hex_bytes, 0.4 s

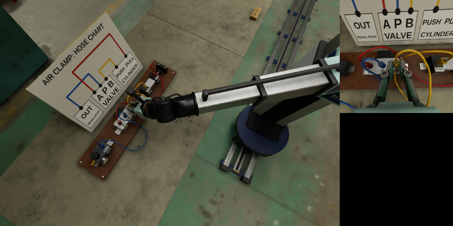R -134 705 301, -62 70 35, 50 1 87, 15. Base. Camera 793, 4 93 36, 100 -4 0

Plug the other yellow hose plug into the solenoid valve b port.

7E07FE821800800800FFF800800800
